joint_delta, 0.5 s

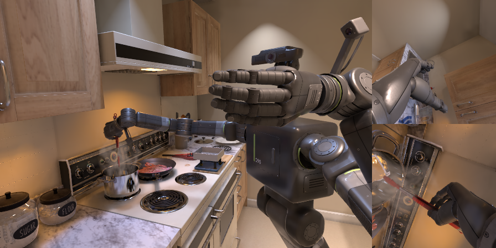R joints 87 49 -69 69 21 -87 -11, 590 -562 320, -18 -88 -45, 98 -12 -17, 6, tips 15 33 123, 21 54 125, 3 53 123, -13 52 120, -28 49 108. L joints 47 63 18 132 50 -82 131, 396 372 578, 83 -53 17, -55 -83 11, 96, tips 15 12 123, 21 -106 124, 4 -106 125, -13 -107 122, -28 -104 102. Torso joints 392. Base. Camera 550 687 567, -26 -95 -16, -96 27 -4

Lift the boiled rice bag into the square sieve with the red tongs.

R451443456387437578492494t501543476i499476487m502485491r500499500l501499500 L499500501500500500500500 B500500500
